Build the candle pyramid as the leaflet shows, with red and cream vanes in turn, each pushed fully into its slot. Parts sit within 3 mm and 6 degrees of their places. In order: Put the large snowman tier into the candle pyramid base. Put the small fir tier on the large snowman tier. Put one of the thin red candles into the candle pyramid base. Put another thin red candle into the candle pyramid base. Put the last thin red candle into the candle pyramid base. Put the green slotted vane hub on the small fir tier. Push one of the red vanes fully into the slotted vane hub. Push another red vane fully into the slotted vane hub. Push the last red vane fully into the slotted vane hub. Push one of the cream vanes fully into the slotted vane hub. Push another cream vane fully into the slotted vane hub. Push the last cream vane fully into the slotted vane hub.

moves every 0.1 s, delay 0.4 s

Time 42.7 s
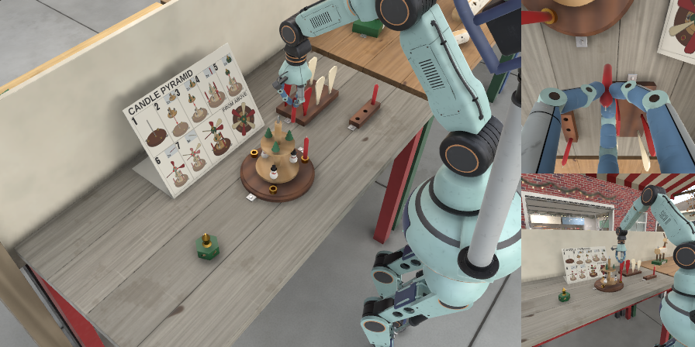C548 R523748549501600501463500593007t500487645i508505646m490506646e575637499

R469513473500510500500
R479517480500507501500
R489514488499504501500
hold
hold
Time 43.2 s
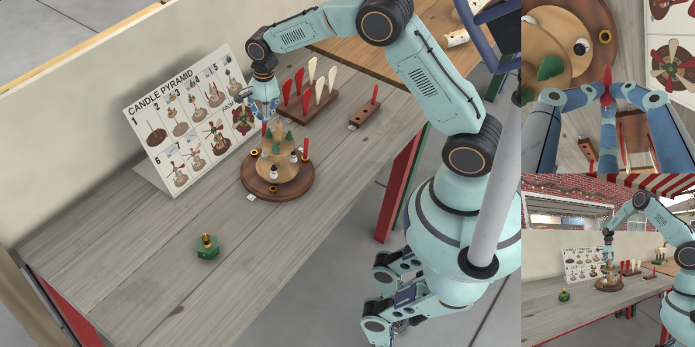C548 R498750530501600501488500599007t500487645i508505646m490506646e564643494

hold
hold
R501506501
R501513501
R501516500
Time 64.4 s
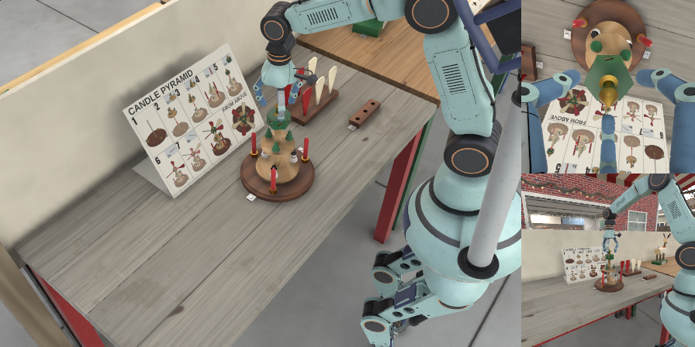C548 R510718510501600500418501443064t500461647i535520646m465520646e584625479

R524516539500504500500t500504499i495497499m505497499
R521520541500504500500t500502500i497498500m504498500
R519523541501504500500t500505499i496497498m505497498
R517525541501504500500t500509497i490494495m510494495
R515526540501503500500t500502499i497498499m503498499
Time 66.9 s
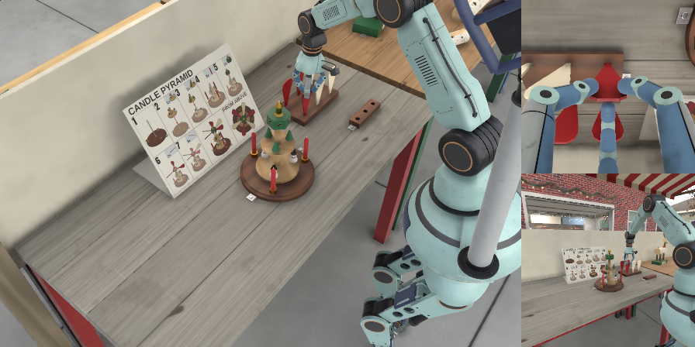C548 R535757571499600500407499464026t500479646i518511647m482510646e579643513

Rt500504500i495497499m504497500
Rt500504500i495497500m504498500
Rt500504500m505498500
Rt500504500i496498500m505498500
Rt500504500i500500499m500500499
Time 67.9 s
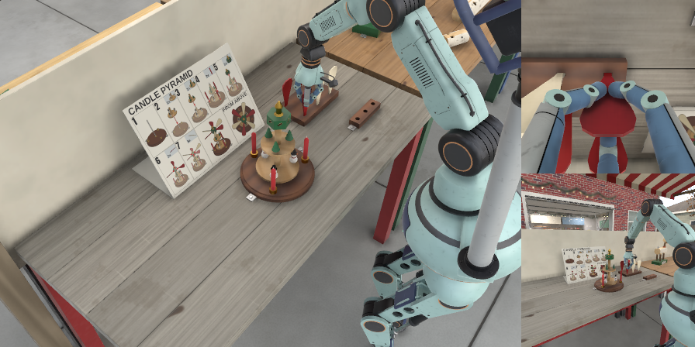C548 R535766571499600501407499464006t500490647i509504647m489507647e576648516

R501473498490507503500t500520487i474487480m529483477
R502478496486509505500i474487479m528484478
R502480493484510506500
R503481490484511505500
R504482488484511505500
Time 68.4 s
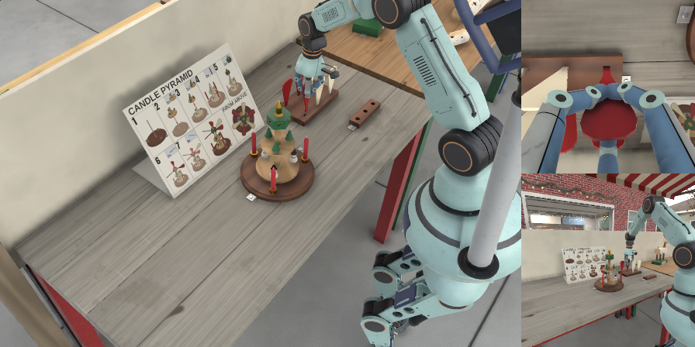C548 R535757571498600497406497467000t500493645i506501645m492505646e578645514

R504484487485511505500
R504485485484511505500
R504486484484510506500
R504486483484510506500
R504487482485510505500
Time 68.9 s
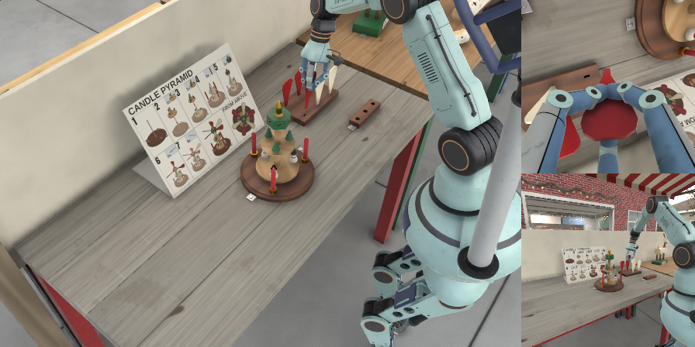C548 R536746565485594471402481490000t500493645i506501645m492505646e583644517

R504488482484511505500
R504489481484511505500
R504490481484511506500
R503490481485510506500
R502490480485510505500
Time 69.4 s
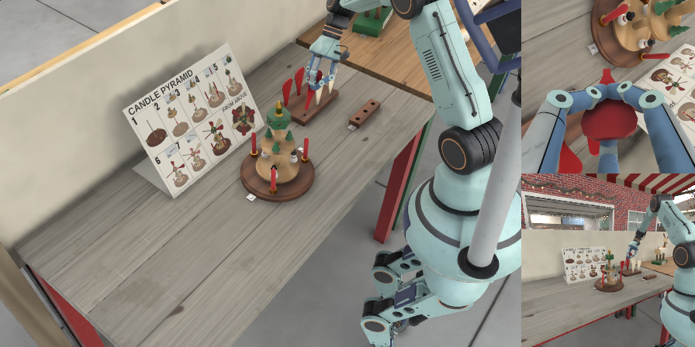C548 R538738555468581450405472516000t500493645i506501645m492505646e588642518

R502491480484510505500
R502492480484511505500
R501493481484511505500
R499494480485510506500
R498495480485510506500
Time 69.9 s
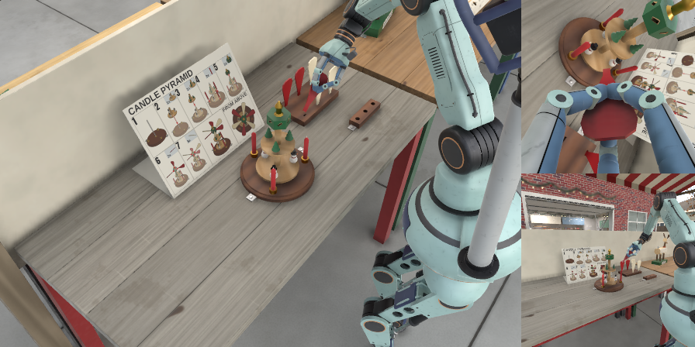C548 R539733545451563439413471541000t500493645i506501645m492505646e593640518

R497496481484510505500
R496497482484510505500
R494498483485510505500
R493500486487509505500
R493501490490507504500
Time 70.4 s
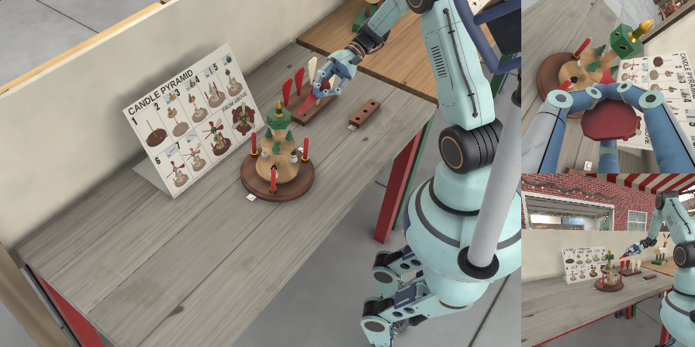C548 R538728533431536437428480567000t500493645i506501645m492505646e595639518

R495501494494504502500
R498500498497502501500
hold
hold
hold
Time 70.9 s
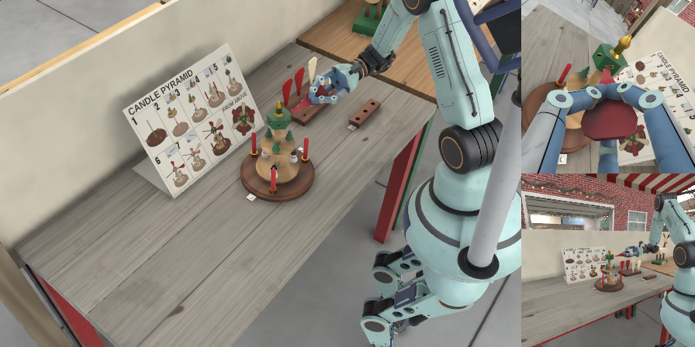C548 R534727526419516443441492581000t500493645i506501645m492505646e594641520

R499501499497502497500
R498501498494504495500
R497500498495503496500
R496500497
R490502493
R485503490
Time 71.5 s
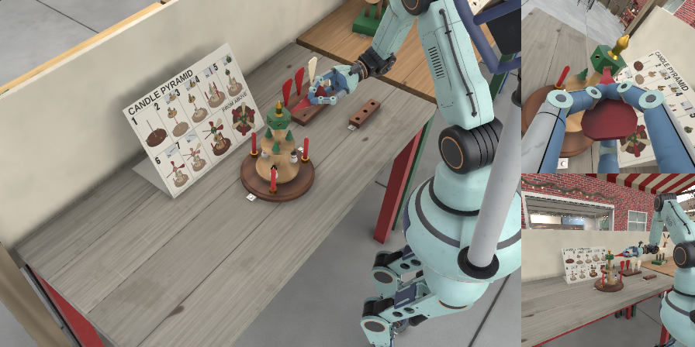C548 R534727526418515444443495582000t500493645i506501645m492505646e594641520

R489502492
R493501495
hold
hold
R494500495500504500500
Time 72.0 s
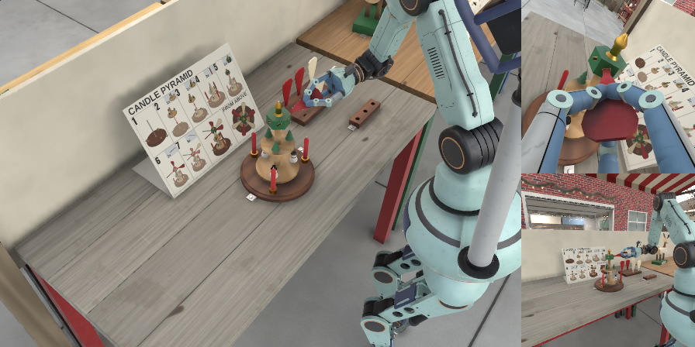C548 R531727524417515446445501584000t500493645i506501645m492506646e592640518

R491500492500508500500
R492501492500506500500
R496501496t500515491i480491486m520486485
R501500502t500505497i493497496m506493496
R505499504t500499500i501501500m497498500
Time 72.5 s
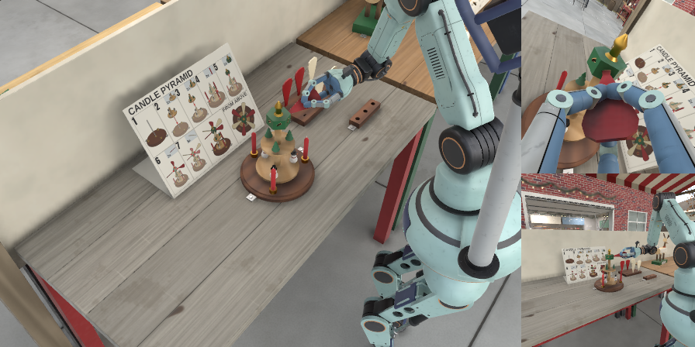C548 R529728523417515446446501584000t500493645i506501645m492506646e591640517

R505499503t500497500i502502500m496500500
R503499502t500496500i504503500m495501500
Rt500491500i509507500m491504499
Rt500491501i509508501m491504500
Rm494502501
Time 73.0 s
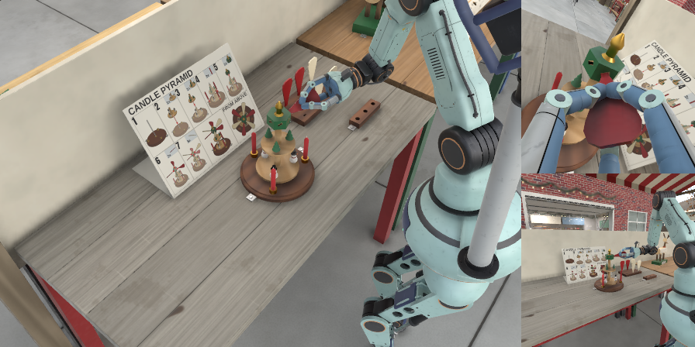C548 R528728522414515452451501587002t500491646i507500645m492507646e592639516

hold
R505499504i501502501
R516497511t500499500
R525496517
R529495520502499500500
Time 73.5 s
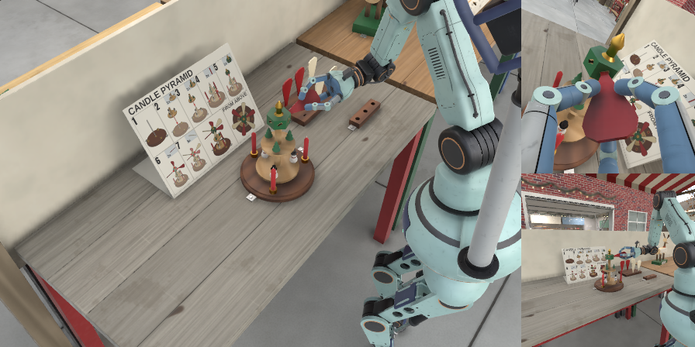C548 R529727522414515452452501587022t500481646i516508645m483511646e592639516

R526495516504496499500
R519494508507493497500
R512493499510491497500
R510493492513489497500
R508493487514488496500
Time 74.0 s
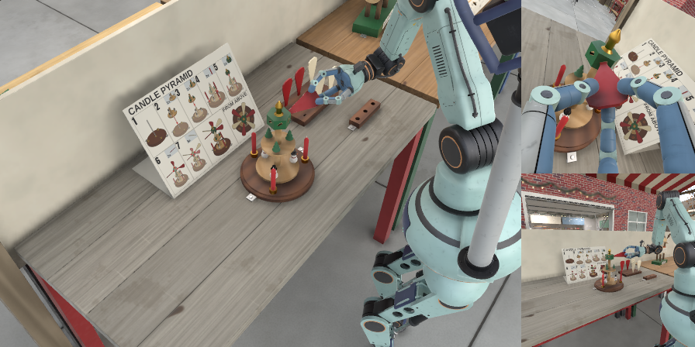C548 R538726529414516452451500587026t500479646i518510647m481511647e598638519

R505494483513488496500
R502495481513488496500
R500497479514487496500
R497500480514488496500
R495502480514488496500
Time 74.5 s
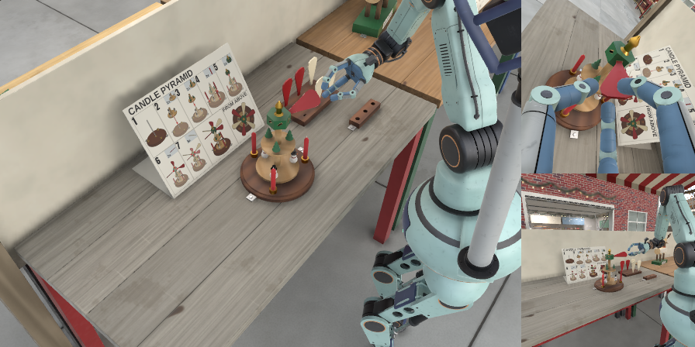C548 R546723528424531442437487576026t500479646i518510647m481511647e601633513

R493503481514488495500
R491505485513488496500
R491506489512489496500
R492504496510491497500
R492503504507494498500
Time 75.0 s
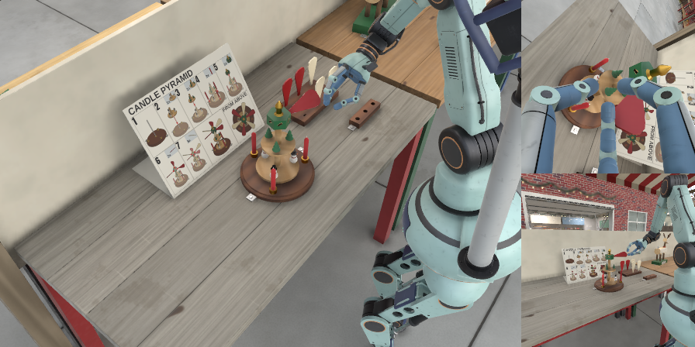C548 R546722518439549438422476557026t500479646i518510647m481511647e600626499

R491501514504497499500
R488500523
R483500528
R478499529500500500500
R474499526
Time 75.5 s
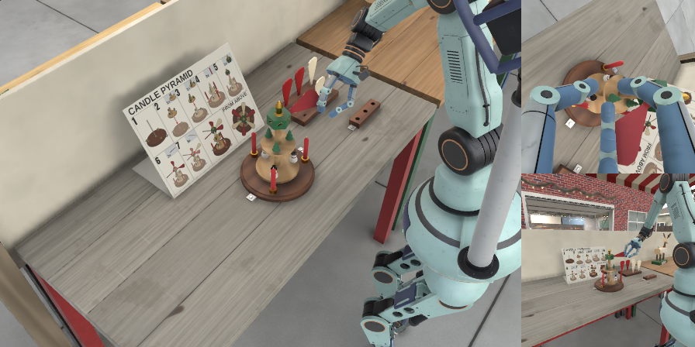C548 R542725513456567440410472534026t500479646i518510647m481511647e598624493

R471499522
R469499519
R466499515
R464499509
R463498504
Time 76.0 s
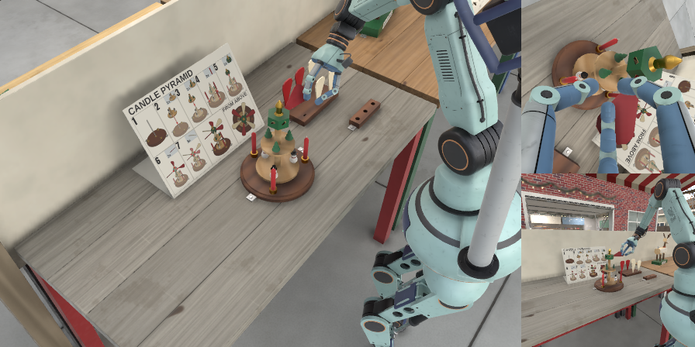C548 R532725527458568441409472532026t500479646i518510647m481511647e592630502

R463498499
R464499494
R465499489
R467499484
R469499479
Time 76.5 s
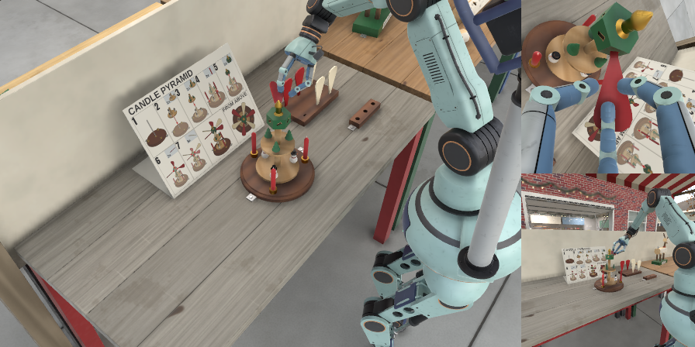C548 R513724534458569440409472532026t500479646i518510647m481511647e583638509

R475499477
R482499480
R490499486
R496499494
hold
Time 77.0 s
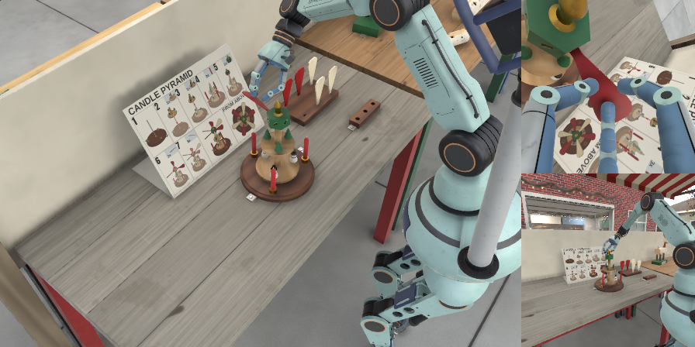C548 R494724527458569441409472532026t500479646i518510647m481511647e575642507

R500500500
hold
R502500505502499500500
R507501515505496498500
R512504525509494497500
R516509535512492496500
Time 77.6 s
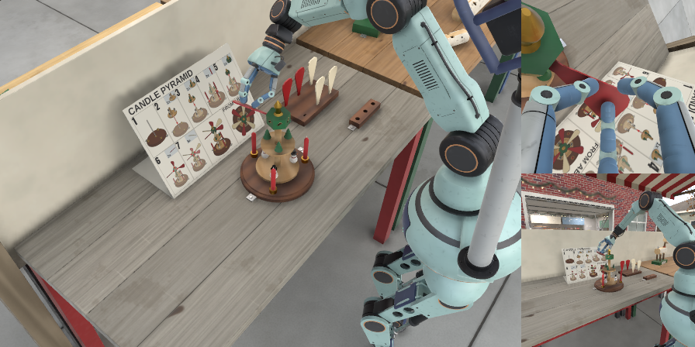C548 R489723521457569441410472532026t500479646i518510647m481511647e573642504

R519512539514490495500
R519514540515490495500
R518514539515490495500
R518514538515490495500
R518514538515490495500
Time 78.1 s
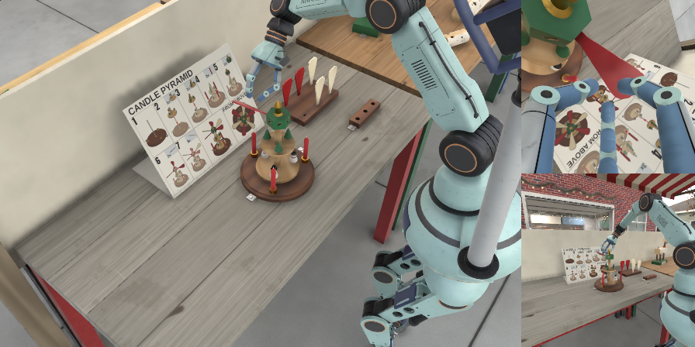C548 R494725531465577446406472521026t500479646i518510647m481511647e573644507

R518514539516490495500
R518514539516490495500
R518515539515490494500
R518516539515490495500
R519518540515490495500
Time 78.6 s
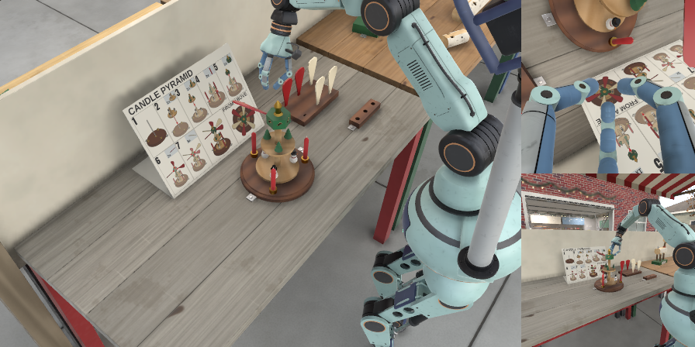C548 R505734553481591464403478495026t500479646i518510647m481511647e572649513

R518518536514491495500
R514519528512493496500
R508516518509495498500
R503508508
R501502502
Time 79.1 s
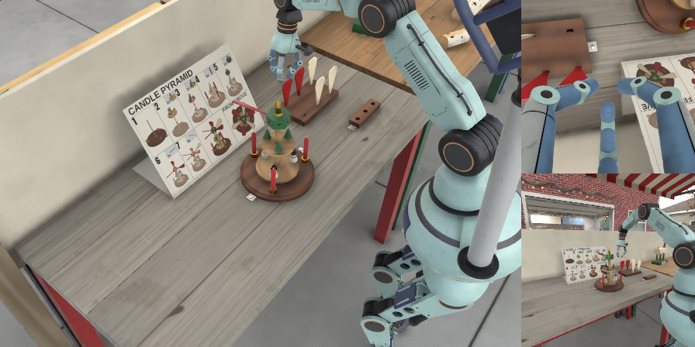C548 R516742575495599488404492472026t500479646i518510647m481511647e572654518

hold
hold
R500512500
R499524500
R499531500500500499500
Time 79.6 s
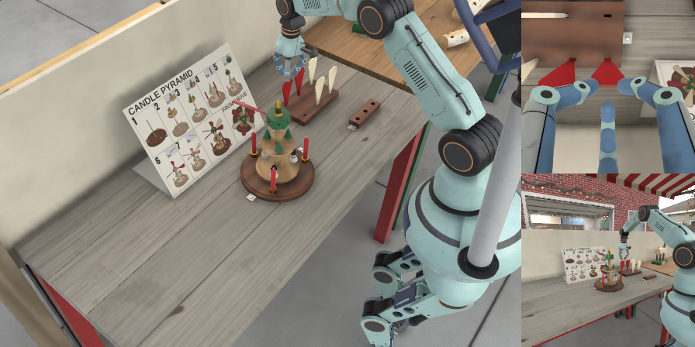C548 R520748584499600500407499464026t500479646i518510647m481511647e572655520

R499533500t500505500i496497500m505497500
R500528500
R500522500t500505500i496497500m505497500
R500512500t500505500i495498500m505497499
Rt500505500i495498500m505497500
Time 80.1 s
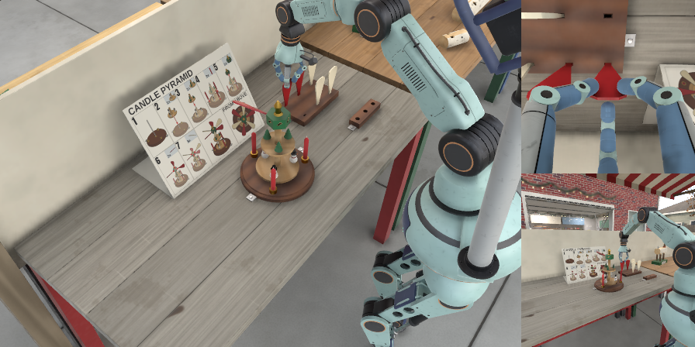C548 R520757584500600500407500464026t500479646i518510647m481511647e570659521

Rt500505500i495498500m505497500
R500500500t500505500i495497500m505497500
Rt500501500i495497499m501500499
Rt500499500i494497499
Rt500505498i494497497m508495496
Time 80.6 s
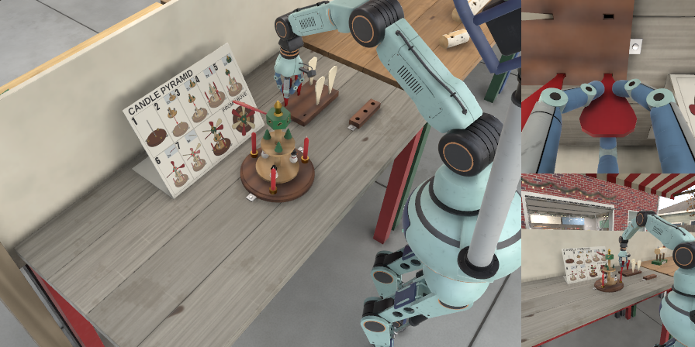C548 R520767584500600500407500464012t500486647i513507647m488507647e568663523

Rt500514493i484491489m520489489
R500498500t500522487i476487480m529484479
R500486500t500522485i473486477m530483475
R499474500t500521486i474487478
R501471498495504502500m529482476
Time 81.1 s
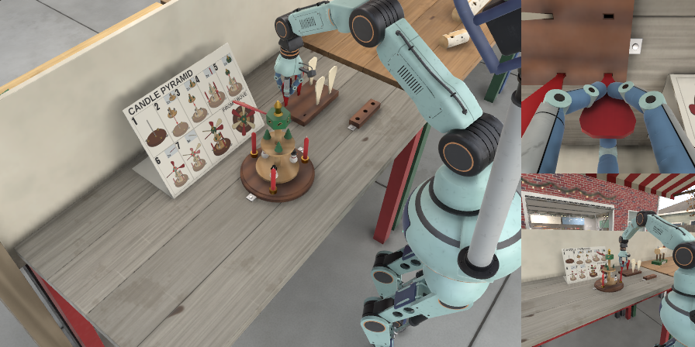C548 R520767584500600500407500464004t500489647i507503647m489506647e568663523

R502475496489508503500
R504479493486510504500
R505481490485511505500
R506482486485511505500
R508484484485511504500
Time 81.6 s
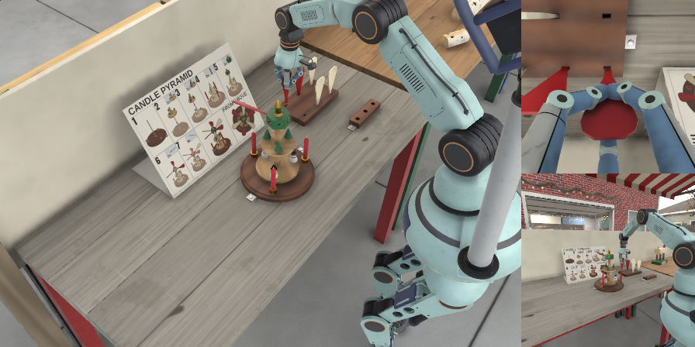C548 R520758583499600498406498467000t500493645i506502645m492506647e570660522

R509485483485511504500
R509486482486511505500
R510487480486511505500
R510487478485511505500
R510487478485511504500
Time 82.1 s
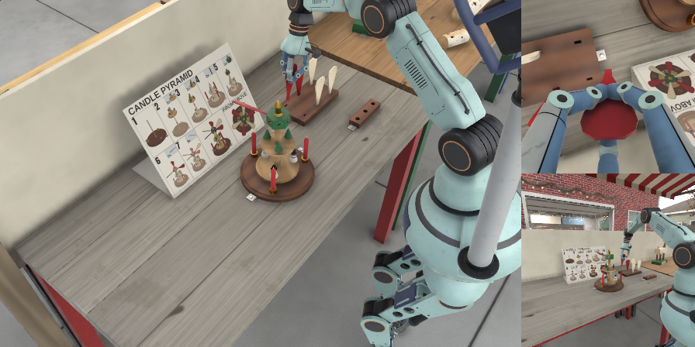C548 R522748576488596473402484489000t500493645i506502645m492506647e576658525

R509488478485511504500
R510490477485510505500
R510490477485510505500
R510490477486511504500
R509490476485511504500
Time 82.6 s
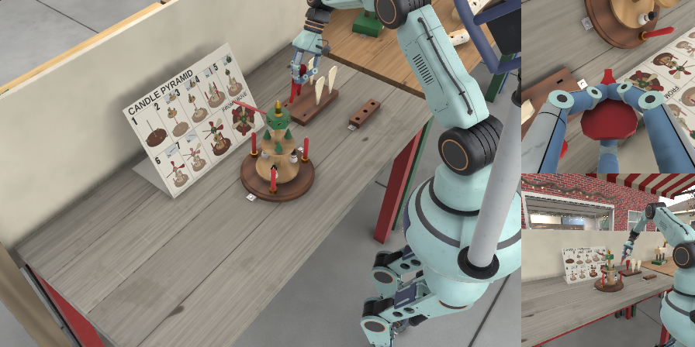C548 R527740565472584454404476515000t500493645i506502645m492506647e583651524

R509491476485511505500
R508492476485511505500
R508493477486510504500
R508493476486510504500
R506494477486510505500
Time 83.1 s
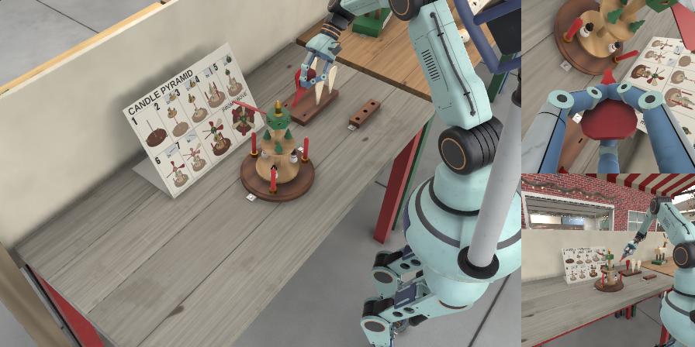C548 R531734553456569442411475539000t500493645i506502645m492506647e589644521

R505494477485511505500
R504495478485510504500
R503496479486510504500
R501498482486510504500
R499499484486510505500
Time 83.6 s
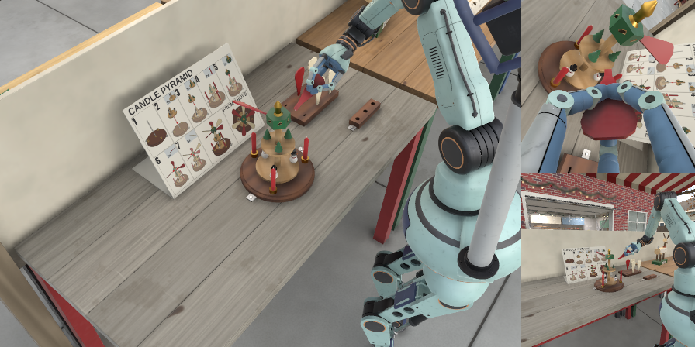C548 R535729538436545438425483564000t500493645i506502645m492506647e594639518

R497500488489509504500
R496500492492506503500
R497500496495503501500
hold
R500500500500500500500
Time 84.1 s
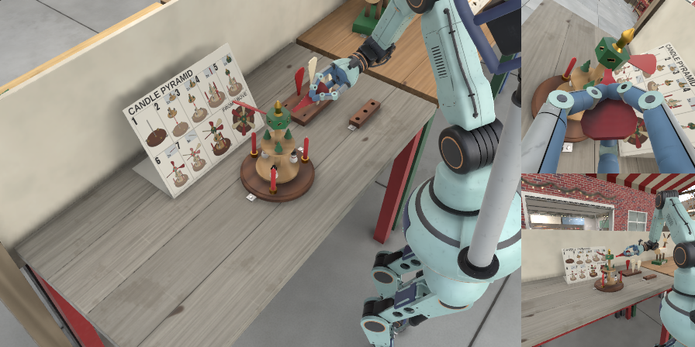C548 R535726528421523443441496580000t500493645i506502645m492506647e595638518

hold
hold
R498500498500499499500
R495501496500499498500
R489502491
R485503489
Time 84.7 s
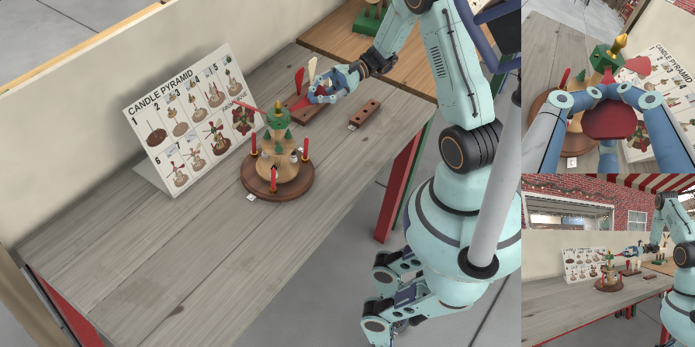C548 R534726526417517446446502584000t500493645i506502645m492506647e595639518

R489502492
R493501495
hold
hold
R493501496499495500500
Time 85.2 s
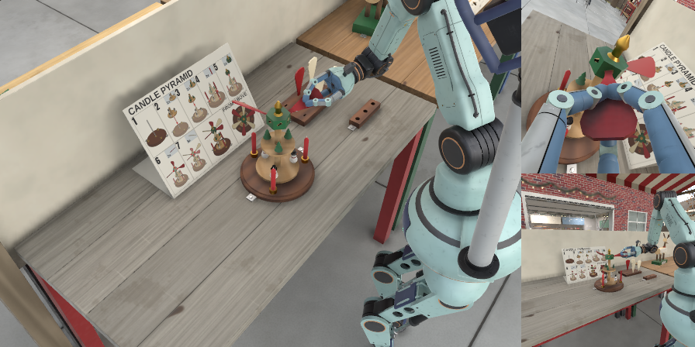C548 R530727523418518445445503583000t500493645i506501645m492506647e593639517

R490501495499491500500
R491502496500493500500
R495501496t500516490i480490485m522486484
R499500497t500506497i493497496m508495496
R502499500t500499500i501501500m499500500
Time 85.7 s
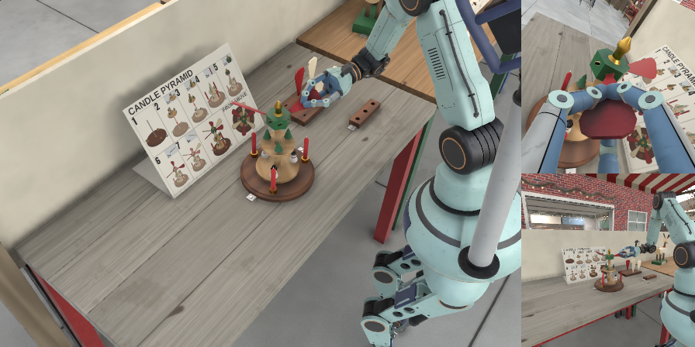C548 R529727522421518442441503581000t500493645i506501645m492506646e591639517

Rt500497500i502502500m497501500
Rt500495500i504503500m496502500
Rt500490500i510507500m491505499
R501500500t500491501i511508501m491505500
Rt500493501i508506501m494502500
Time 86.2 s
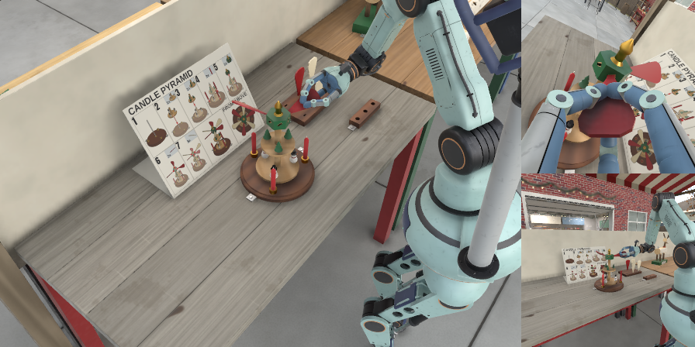C548 R529727522423518439438503578003t500491646i507502646m490507647e591640518

Rm498500500
hold
Rt500499500
R504499503
R515497511
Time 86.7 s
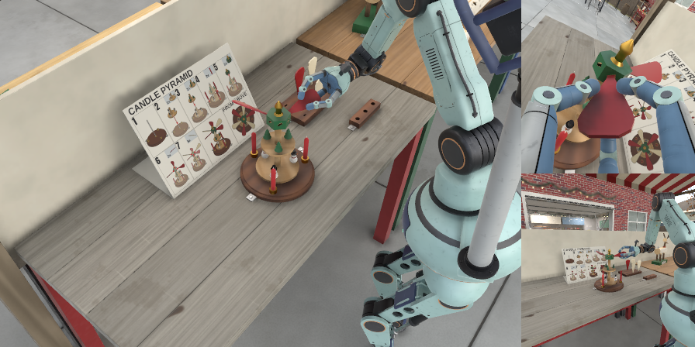C548 R529727522423518438438503578025t500480647i518510646m481511647e591640518

R525495517
R530494520502499500500
R528494516504497499500
R521494507508494499500
R514494497511492498500
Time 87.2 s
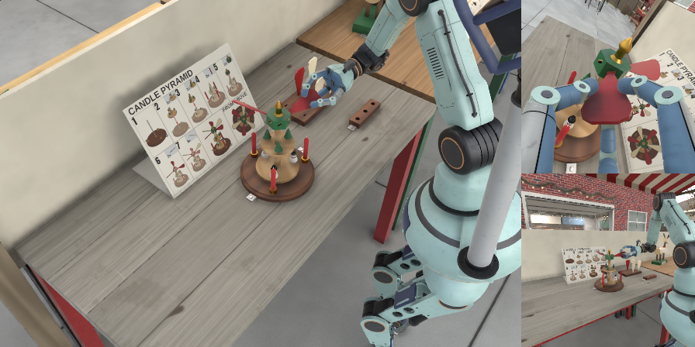C548 R532726524423518439438503578026t500479647i519510646m481511646e592640519

R510493489513491497500
R508493483515489498500
R505495479516489498500
R502497478516489497500
R498499477516489497500
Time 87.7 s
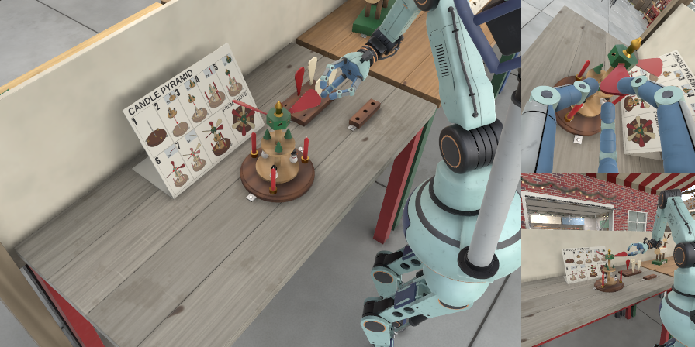C548 R545723529429528435431494572026t500479647i519510646m481511646e599637518

R494502478515489497500
R491505481515490497500
R489506485515490498500
R490505491513491498500
R490504500510493498500
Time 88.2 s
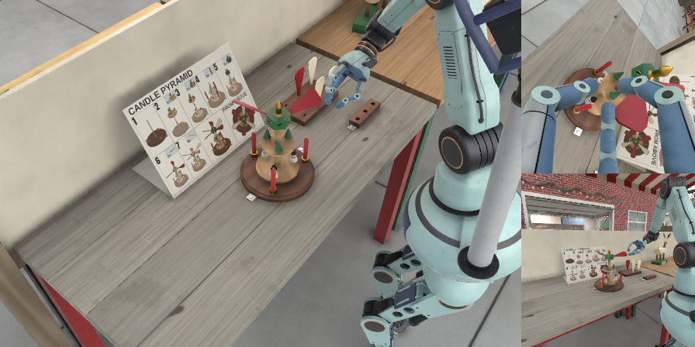C548 R547722517445551434418479552026t500479647i519510646m481511646e599627503

R491503511506496499500
R489501519503498500500
R484500526
R479499529
R474499528
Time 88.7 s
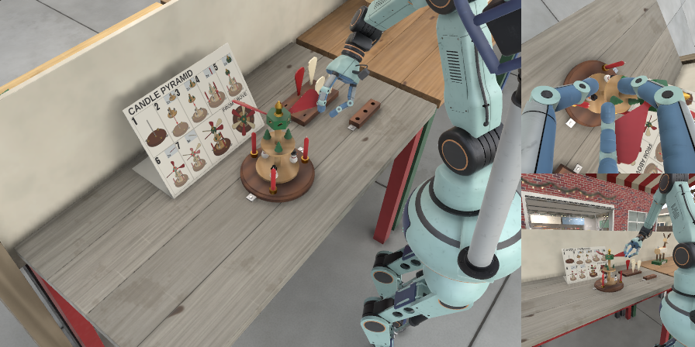C548 R542725513458568440410472532026t500479647i519510646m481511646e598624493

R471499524
R468499520
R466499516
R464498511
R463498506
